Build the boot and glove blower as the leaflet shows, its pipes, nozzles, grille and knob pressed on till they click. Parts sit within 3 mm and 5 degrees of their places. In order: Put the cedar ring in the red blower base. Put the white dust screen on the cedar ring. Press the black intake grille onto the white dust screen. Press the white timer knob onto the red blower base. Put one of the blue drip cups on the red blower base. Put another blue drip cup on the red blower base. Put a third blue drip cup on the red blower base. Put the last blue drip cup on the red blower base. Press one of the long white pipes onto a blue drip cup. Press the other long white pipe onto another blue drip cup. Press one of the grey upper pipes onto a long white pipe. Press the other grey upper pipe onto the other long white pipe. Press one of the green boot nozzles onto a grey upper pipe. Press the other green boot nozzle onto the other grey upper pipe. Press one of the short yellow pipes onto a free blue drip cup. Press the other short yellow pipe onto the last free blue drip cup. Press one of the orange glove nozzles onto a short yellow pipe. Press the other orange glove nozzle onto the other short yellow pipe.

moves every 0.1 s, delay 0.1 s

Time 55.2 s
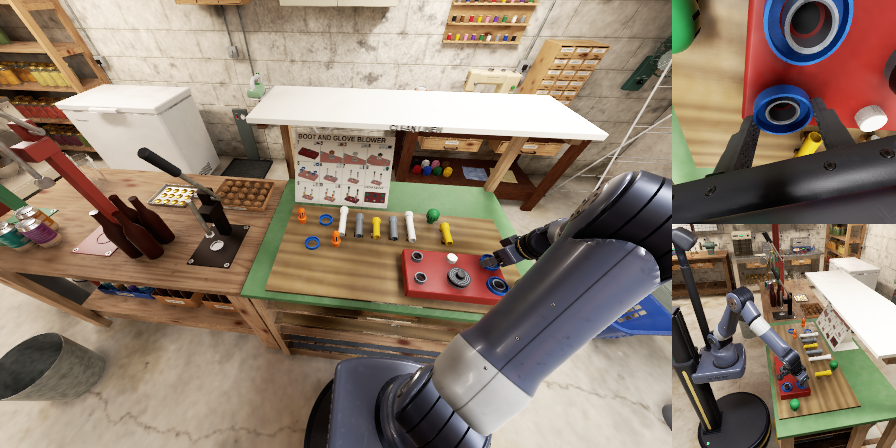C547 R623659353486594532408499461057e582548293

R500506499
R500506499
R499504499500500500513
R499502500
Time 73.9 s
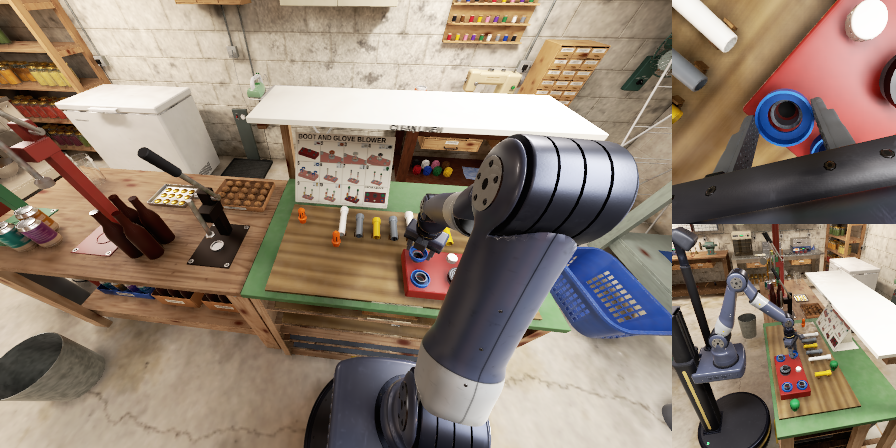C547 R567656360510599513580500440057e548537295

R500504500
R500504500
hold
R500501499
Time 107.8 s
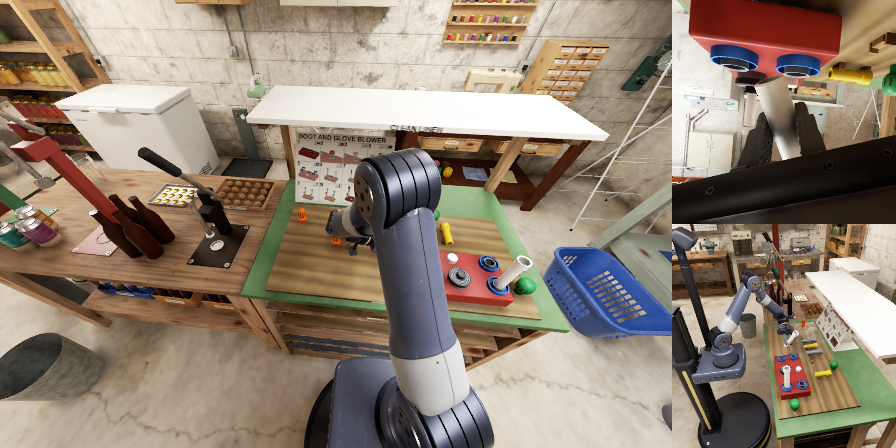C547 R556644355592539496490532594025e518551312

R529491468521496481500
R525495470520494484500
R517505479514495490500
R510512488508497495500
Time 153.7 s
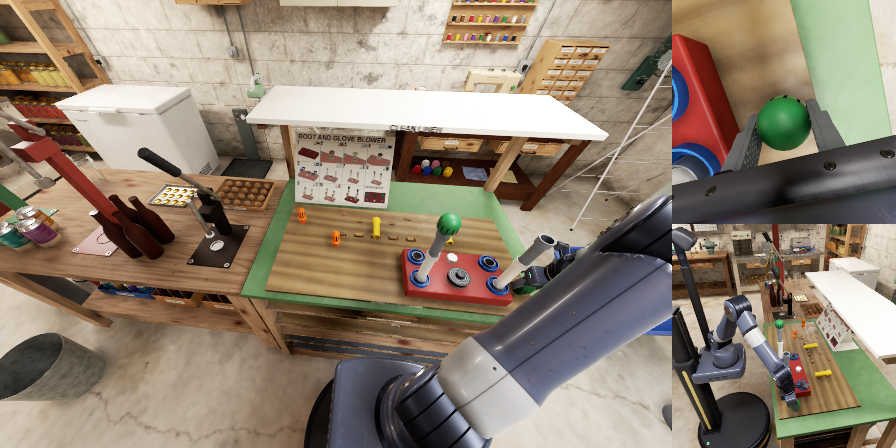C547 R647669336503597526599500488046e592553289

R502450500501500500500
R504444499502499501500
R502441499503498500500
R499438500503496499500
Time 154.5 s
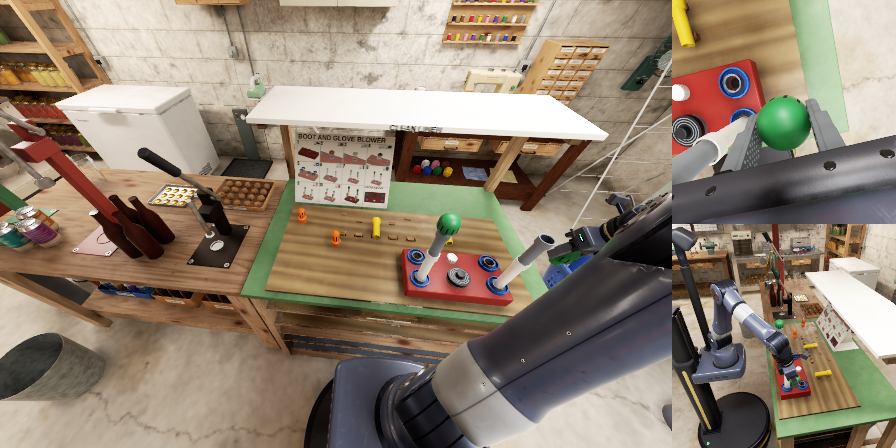C547 R647626336502595530600499495046e575538278

R474444498499488497500
R469450498499487498500
R461460497498486501500
R458473495496486503500
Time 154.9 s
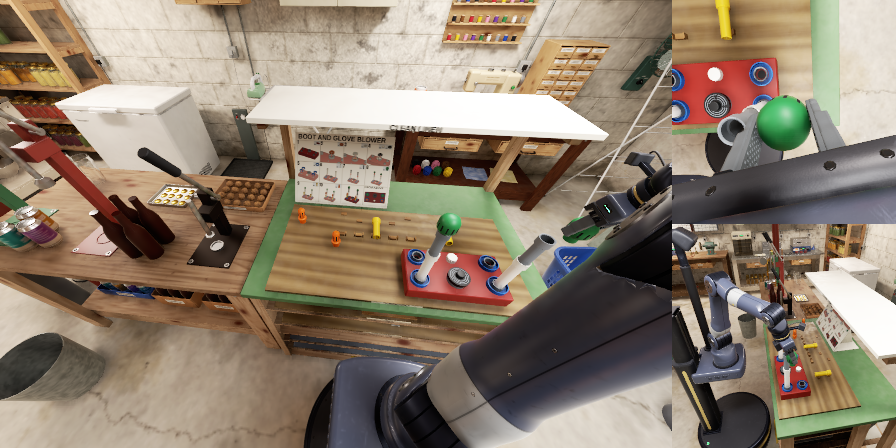C547 R636598336502595530599494513046e563533272

R467493496497489504500
R480509497498494503500
R491511499498497502500
R497504500499499501500
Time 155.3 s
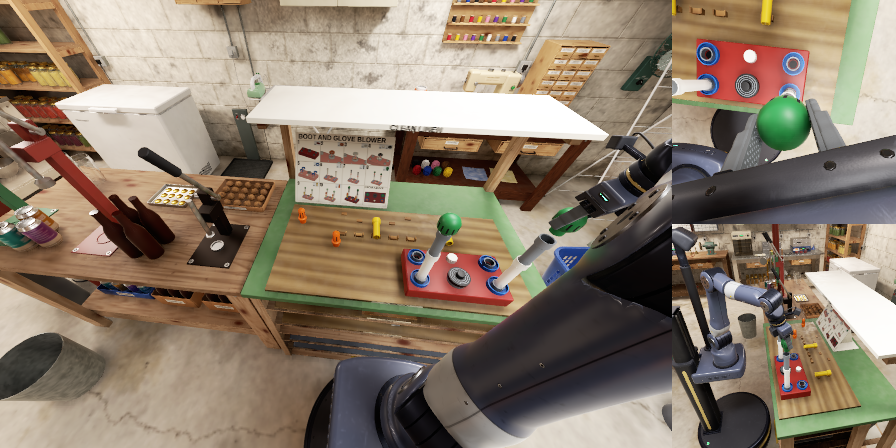C547 R622593334494597525596499528046e557531269

hold
hold
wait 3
R500501499
hold
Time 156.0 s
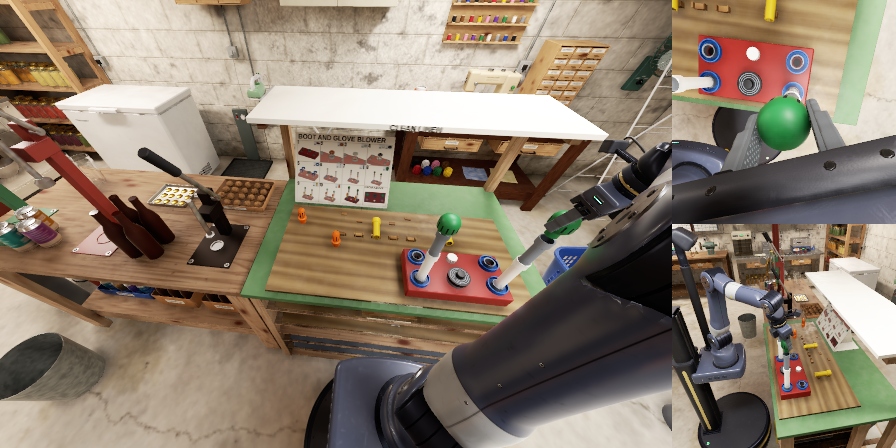C547 R621594334492597524596500529046e557531269

hold
R500499500
hold
R501501500
R501504499
R501505498
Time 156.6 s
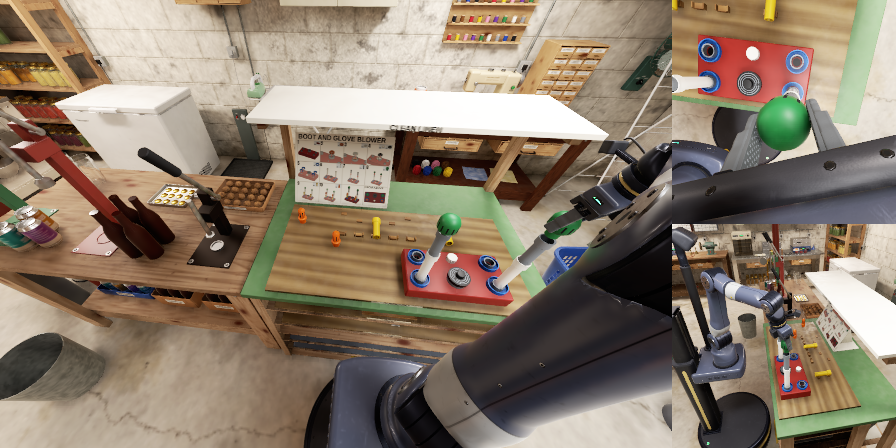C547 R621594334493597524596500529046e557531270

R501505499
R500505500
R500505500
R500505500
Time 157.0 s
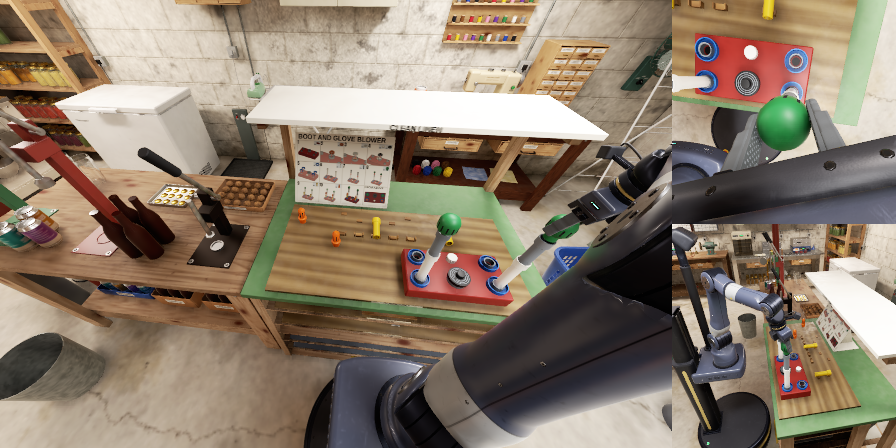C547 R622597334492597524596500529046e557531270

R500506499
R499505499
hold
R500501500
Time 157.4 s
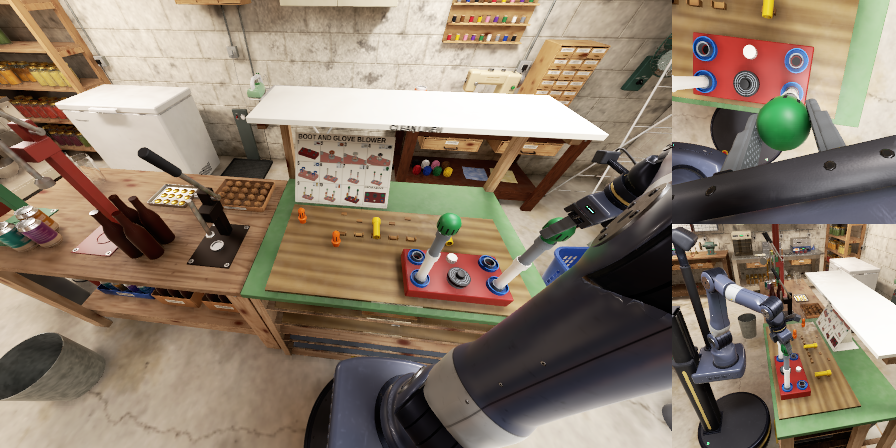C547 R622599334492597525596500529046e558531270

hold
hold
R500506499
R500511499
R500513500
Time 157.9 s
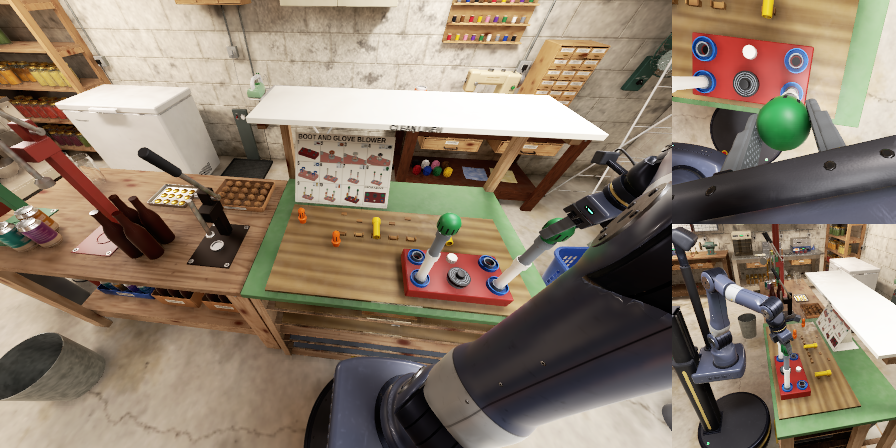C547 R622600334493597525596500529046e558531270

R500513500
R500511500
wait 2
R500504500
R500499500
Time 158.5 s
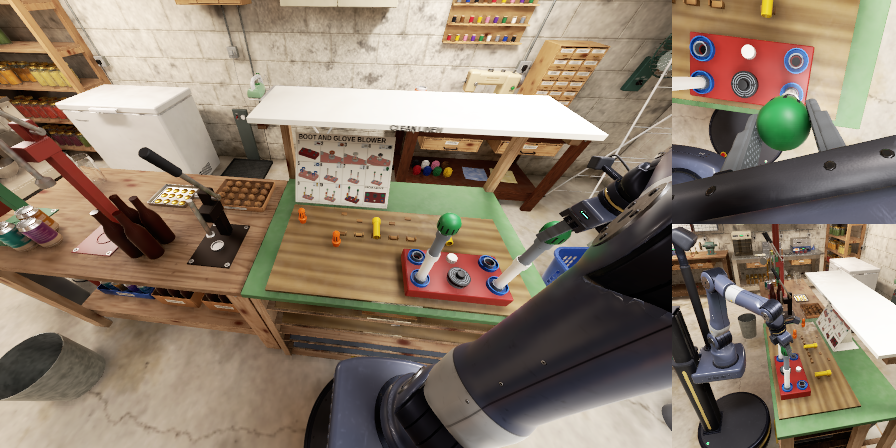C547 R622602334493596525596500529046e558531270

R500498500
hold
hold
R500499499
R500500499500500500514
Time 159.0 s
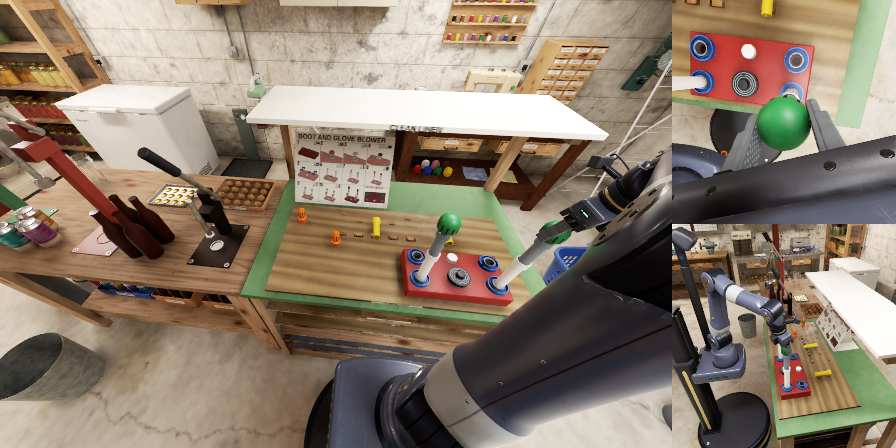C547 R622602334492597525596500529046e558531270

hold
R500500500
hold
hold
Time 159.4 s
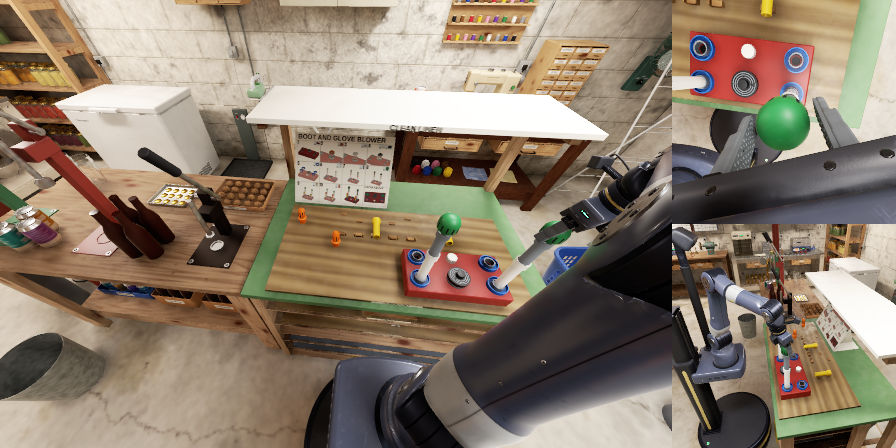C547 R622602334492597525596500529060e558531270

hold
R501482496
R502465494500501500479
R502466504499511504500
R501477517499522508500
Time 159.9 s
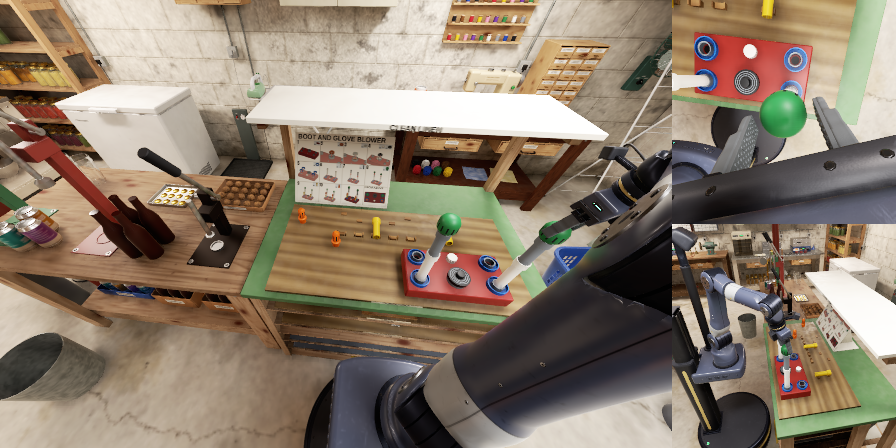C547 R622595333493597525596500529056e557531269

R501493526498529510500
R500506528497531511500
R500515528496532511500
R499517526495532510500
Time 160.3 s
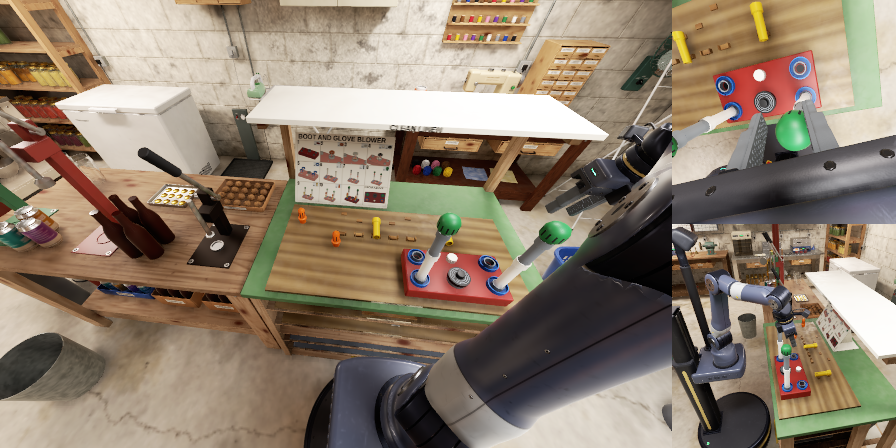C547 R623590341490596525599512495039e562533275

R497519524494532510500
R497520521493531510500
R496521520493532510500
R496521519493532510500
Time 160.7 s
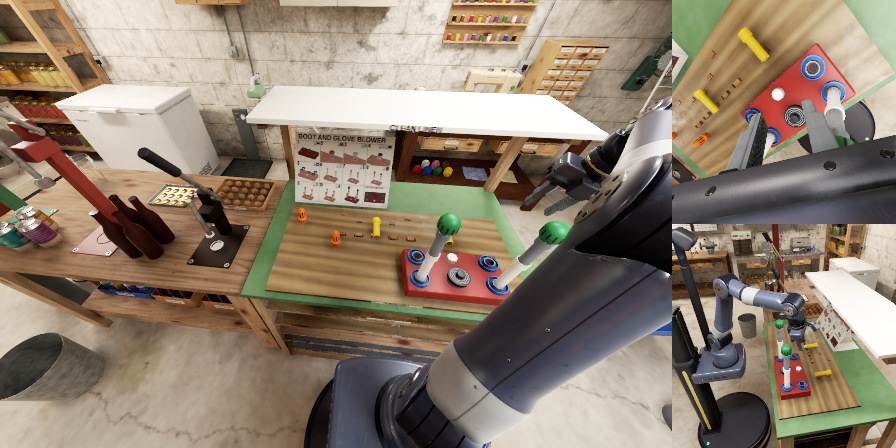C547 R622599353486597522579524443039e568537283

R496521519493531509500
R496522519493532508500
R495522518492532508500
R495522516492532508500
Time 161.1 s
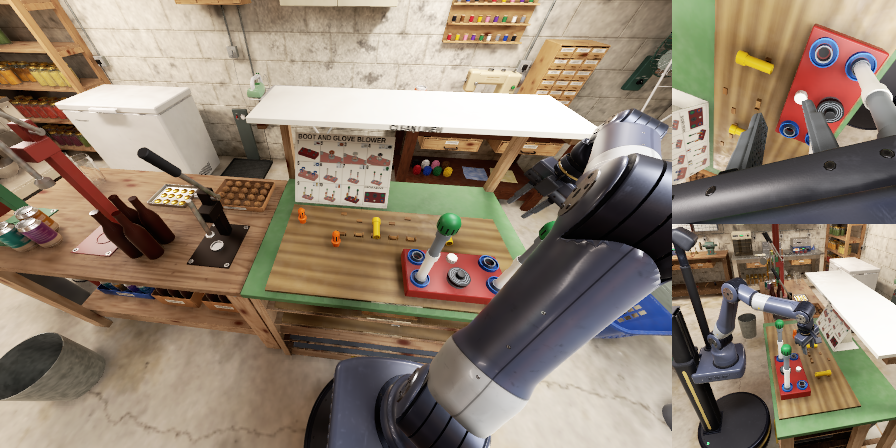C547 R620609362483597518539524411039e571541290

R495522516492532507500
R494522516492532507500
R494522516492532507500
R494523515492532506500
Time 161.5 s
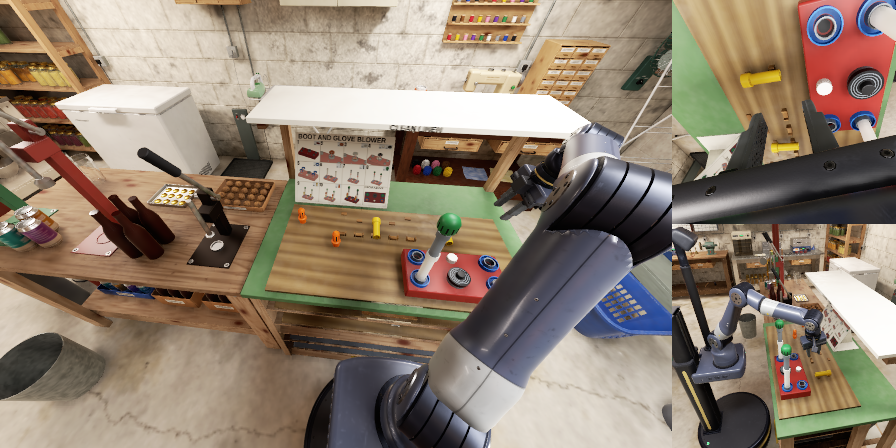C547 R618619370480597515489513401039e575546297

R495523515492533506500
R495523515492533505500
R494524515491533505500
R494524515492532505500
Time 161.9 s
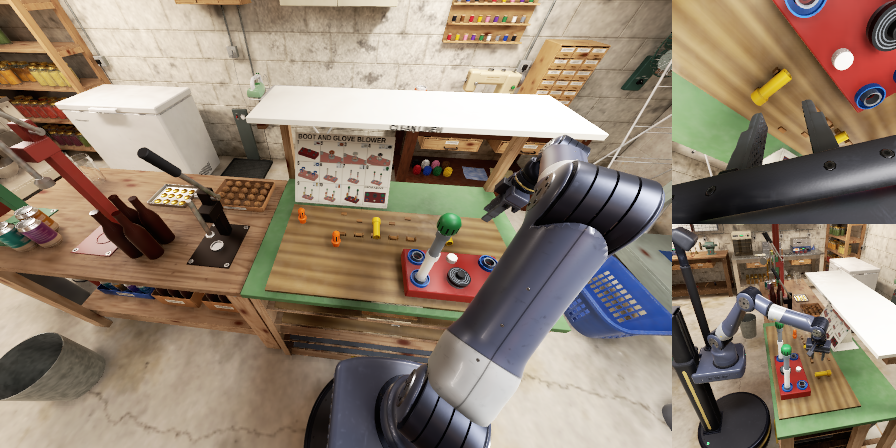C547 R616629377478597513443498418039e577552304

R494524514492532505500
R494525514492532504500
R494526515492533504500
R493527515493533504500
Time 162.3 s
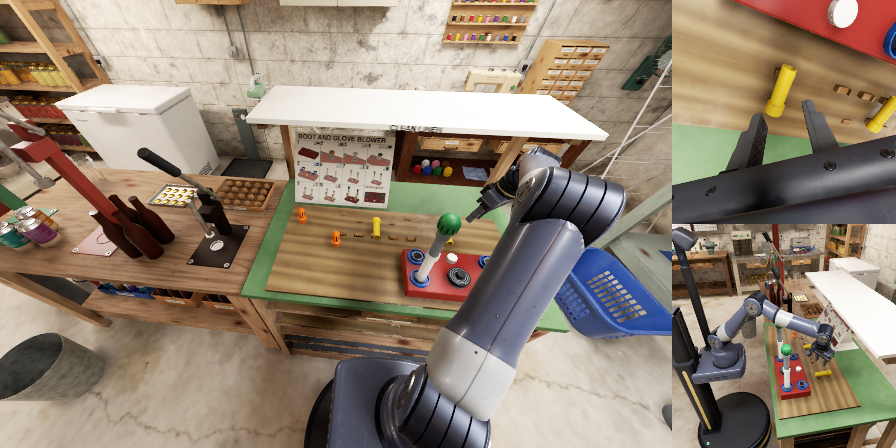C547 R613639382477597511414486450039e578558311

R493529514493531503500
R492530512494527503500
R492530509496519502500
R494526506498510501500
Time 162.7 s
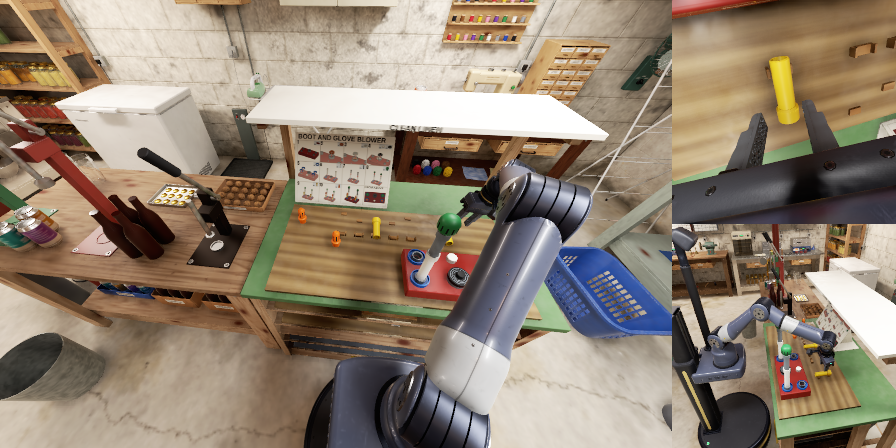C547 R610654390477597511403477502039e579565317

R497515502
R498504500
R499499499
hold
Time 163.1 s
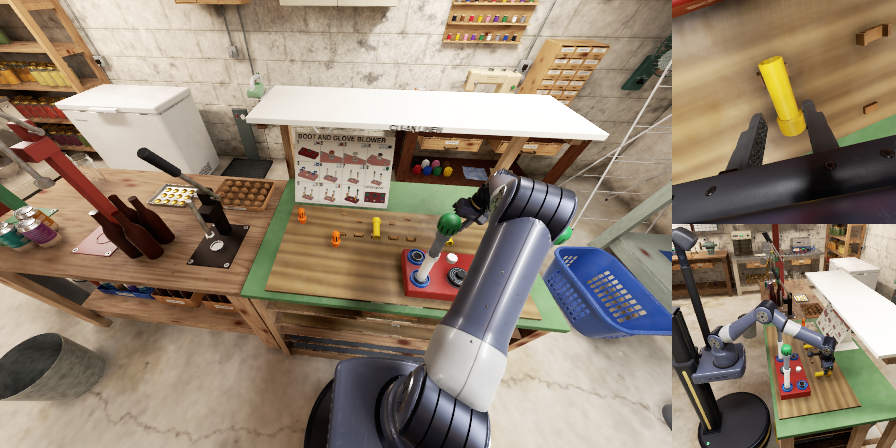C547 R608661392477597511404476512039e580569320

hold
hold
hold
R500498498
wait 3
R498510500
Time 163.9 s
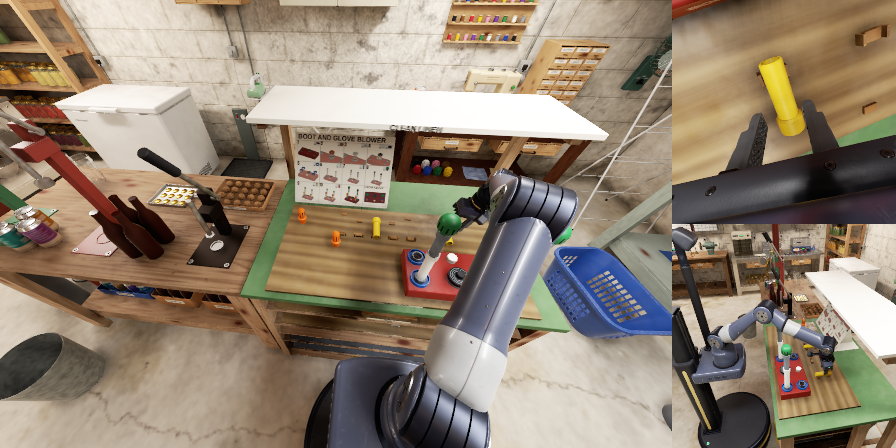C547 R608661391477597511404476511039e579568320

R496520501500501500500
R494522502
R495520502
R496516501
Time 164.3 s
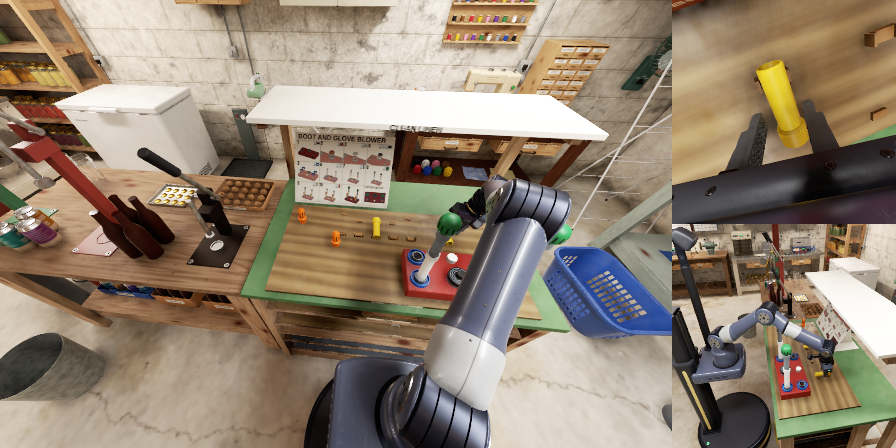C547 R607668392477597511404476512039e580571322

R497511501
R498505500
hold
hold
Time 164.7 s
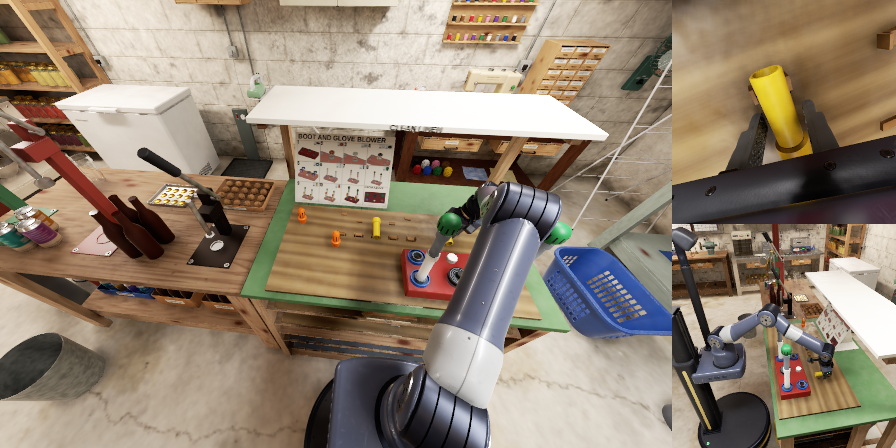C547 R606673393477597511404476512039e580574324

R500499499500500500461
hold
R500499499
hold
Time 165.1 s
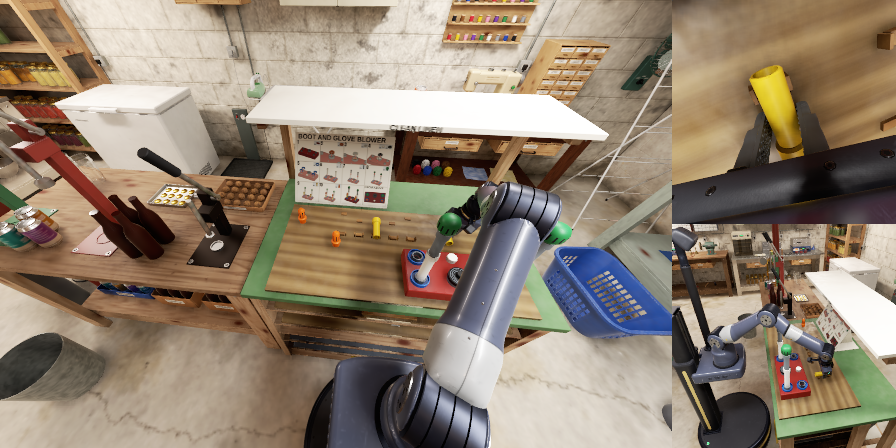C547 R606674393477597511404476512029e580574324

hold
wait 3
R500483499
R501466497501498500500
R507455489502492500500
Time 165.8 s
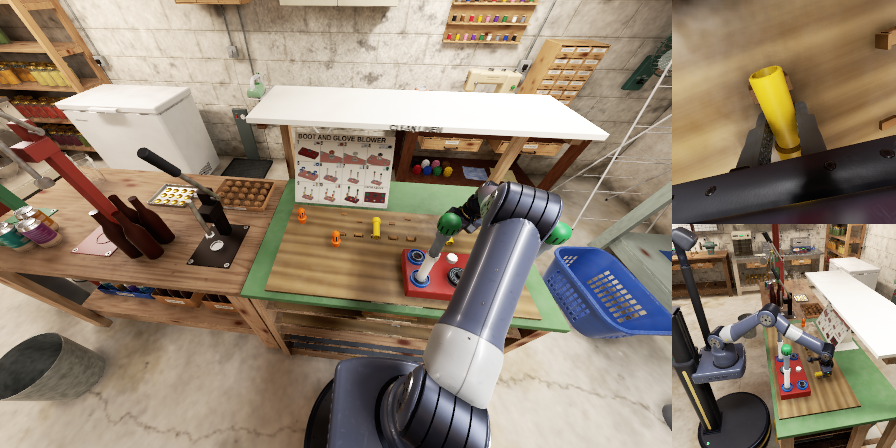C547 R606671393477597511404476512026e580573323

R514453482504485499500
R519450476506480499500
R521451472508478501500
R522454470511477503500
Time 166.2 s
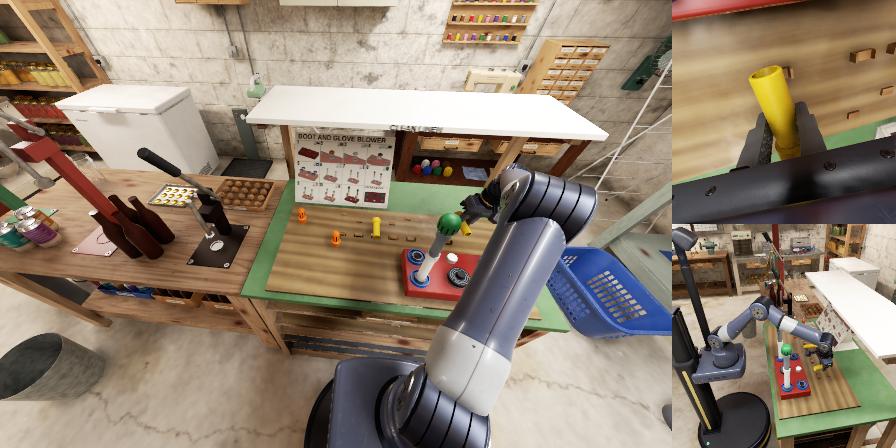C547 R611651386476596513403477491026e580562314

R523459468514478505500
R521466467518480508500
R518473468521482511500
R514483473523485513500
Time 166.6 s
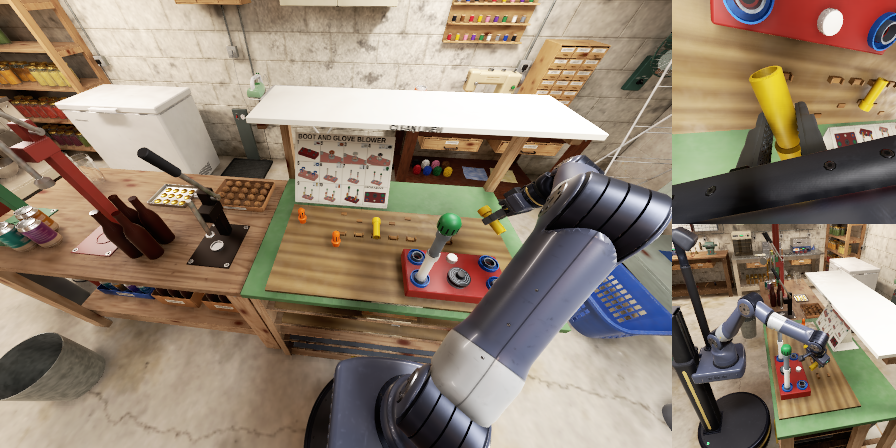C547 R620634374466592521412477459026e584555302

R510491476524487515500
R506499481525490516500
R502503484525493517500
R500507486525495517500
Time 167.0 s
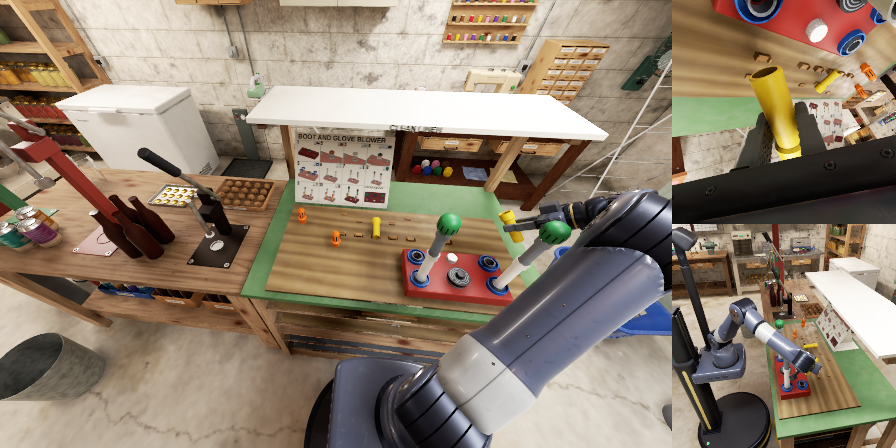C547 R626628362440567543429481432026e595557293

R499509488526497517500
R497511490525500517500
R495512491525502517500
R492513494523504516500
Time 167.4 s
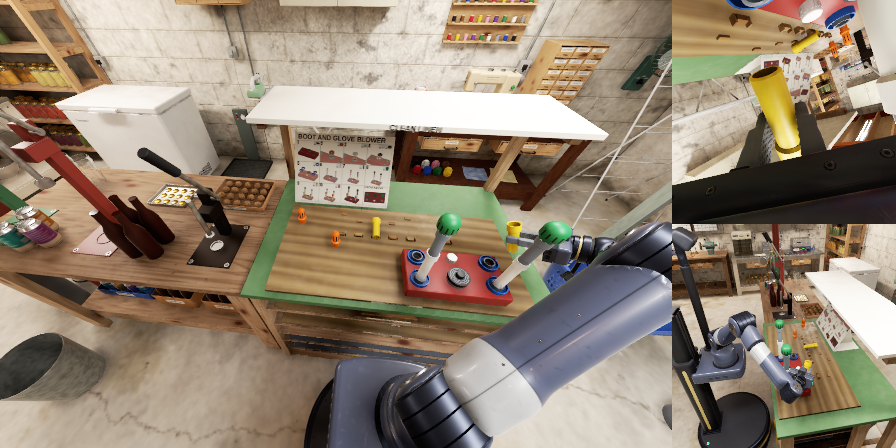C547 R625632357425529560436492423026e606568290

R490513496519505515500
R490516498512503511500
R493519499507502506500
R496513500
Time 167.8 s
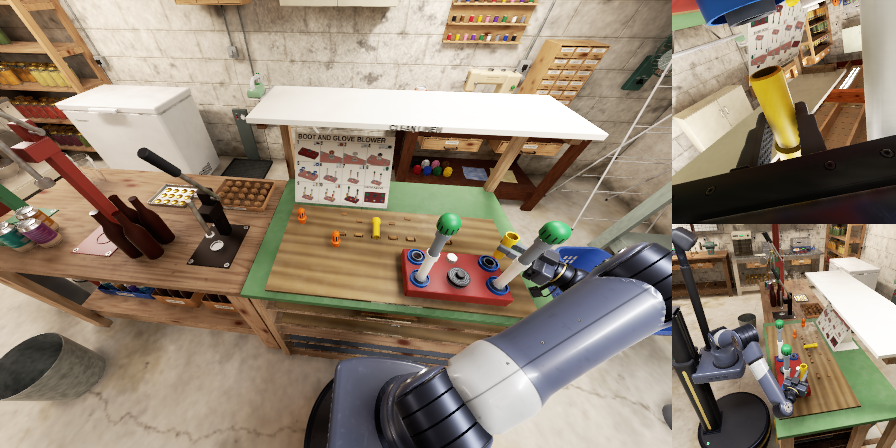C547 R622638355427495568432500426026e613579291

R498504500500500501500
hold
hold
hold
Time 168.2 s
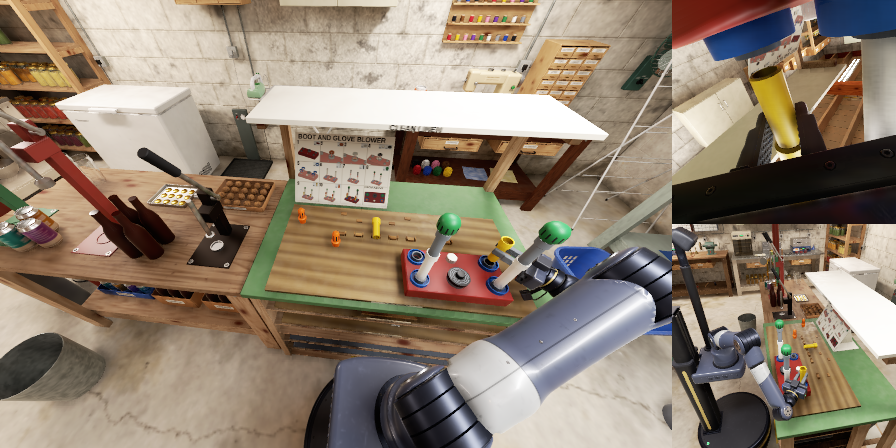C547 R621642355427491568432500427026e614582292

hold
hold
R499499500
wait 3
R500506500
R500511499500500499500
R499511499
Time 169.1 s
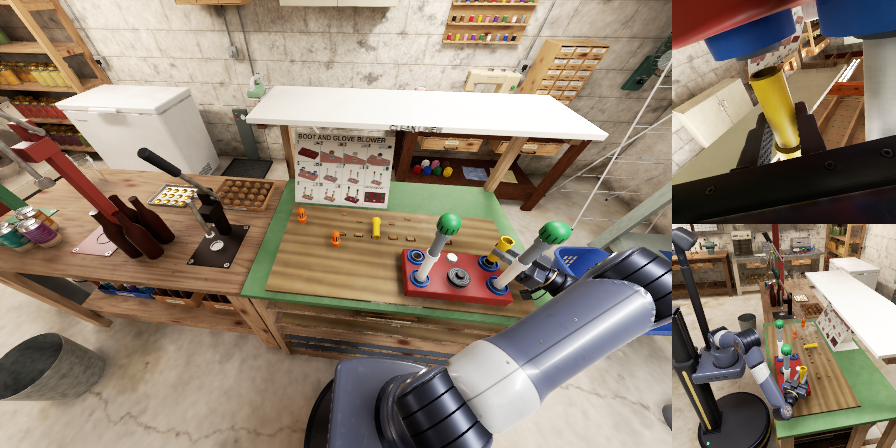C547 R621642356427491568432500427026e614583293

R499507499
R499505500
R499505500
R500505500
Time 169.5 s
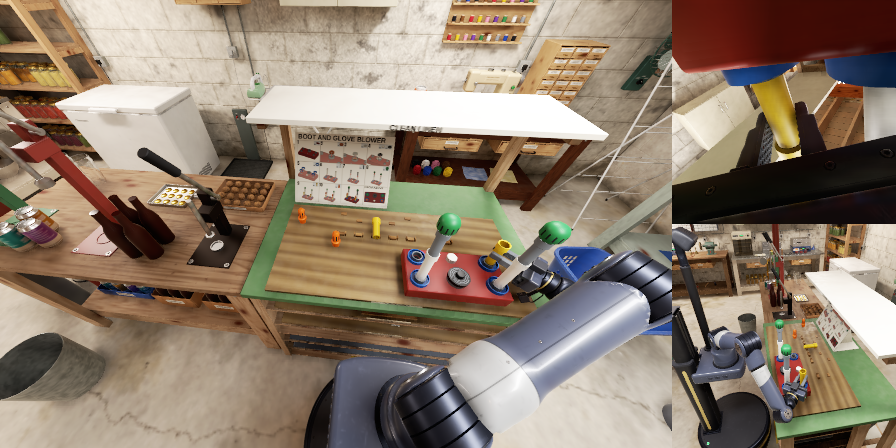C547 R621646355427491568432500427026e615585293

hold
hold
R500504500
R500509500
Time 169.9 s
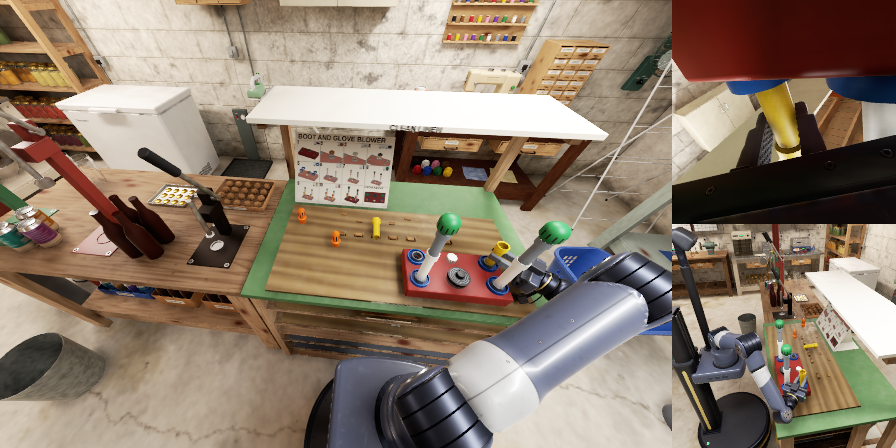C547 R621648355427492568432500427026e616586293

R500511500
R500510500
R500511501
R500510501
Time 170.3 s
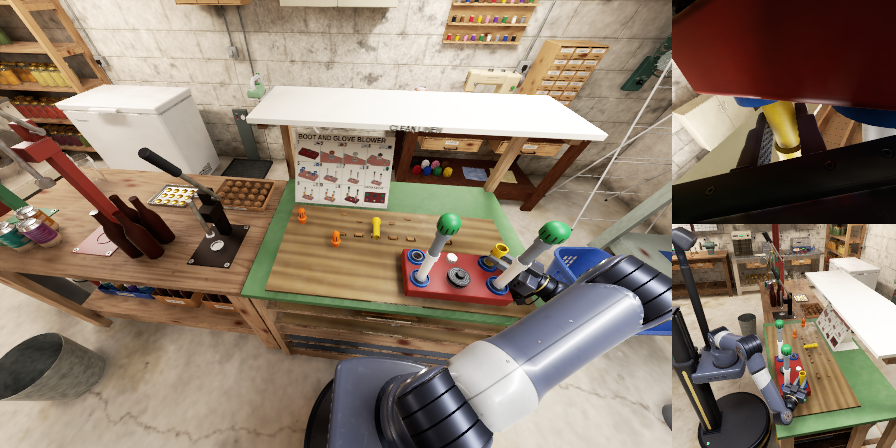C547 R621650355427490568432501427026e617589294

hold
hold
R500502501
R500497501
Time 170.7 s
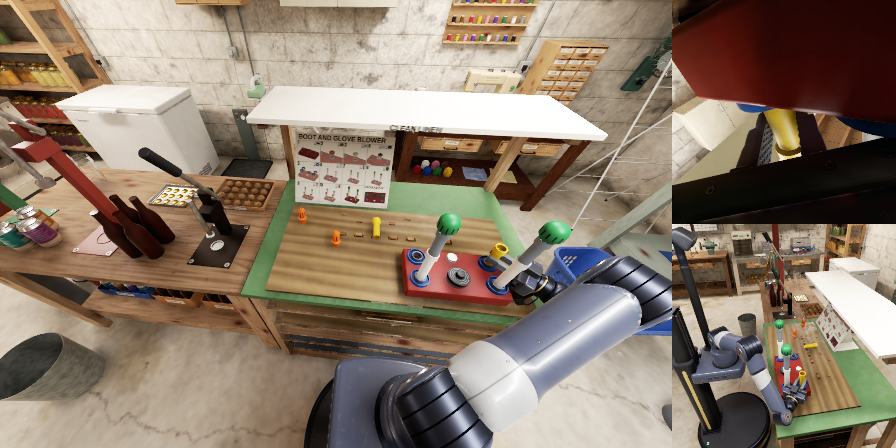C547 R621651356427490568432500427026e617590294

R500496501
hold
hold
R500497500
R500499500500500500512
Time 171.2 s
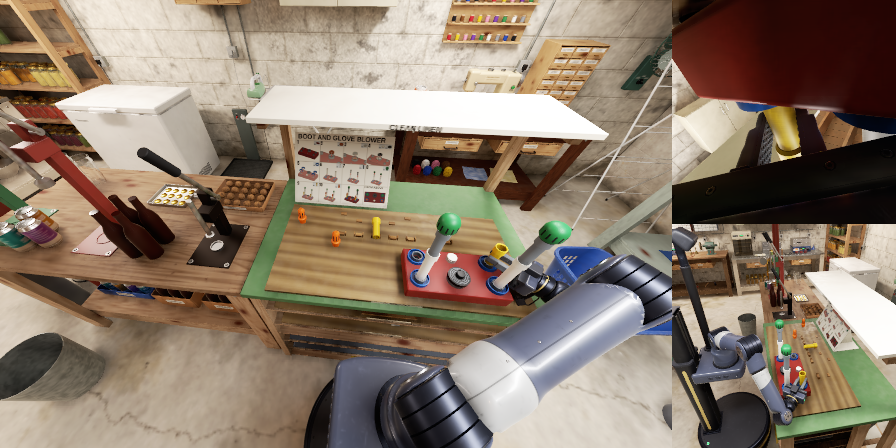C547 R621651355427492568432500427026e616588293

hold
hold
hold
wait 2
R511496488
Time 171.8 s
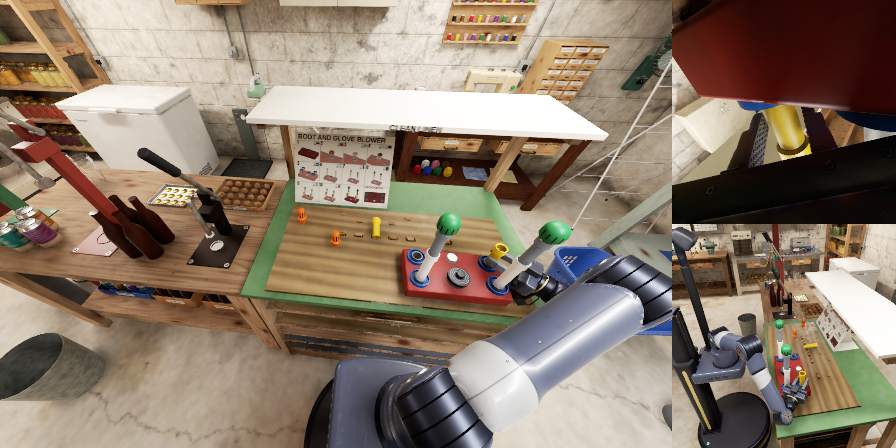C547 R621651355427492568432500427038e616589293

R523492478500500499507
R525486480498497490500
R517481489495494479500
R508478496494492473500
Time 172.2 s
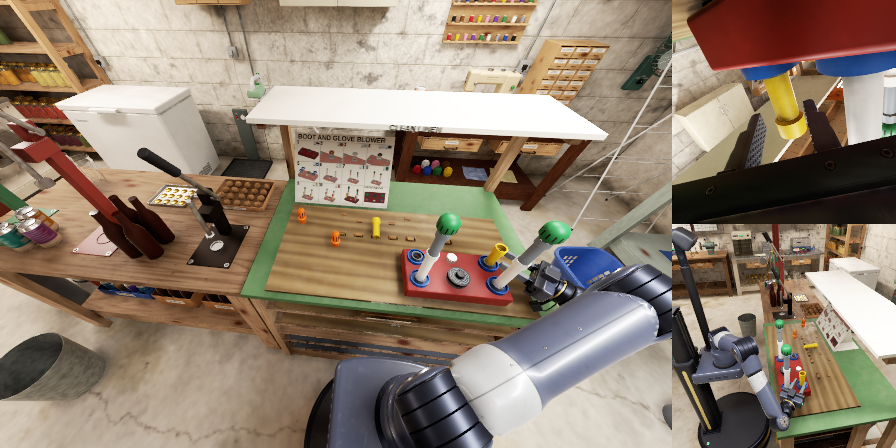C547 R629648349425497567433503425045e618587289

R501477500495489471500
R495477504495487471500
R492478506496486471500
R489480508497484472500
